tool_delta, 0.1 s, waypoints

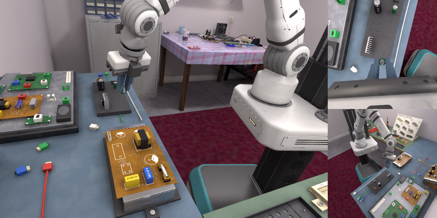R -102 260 557, -22 94 28, 78 0 62, 14. Camera 358, 5 51 86, 100 -9 0

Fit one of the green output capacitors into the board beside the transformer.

R460492480533500411486
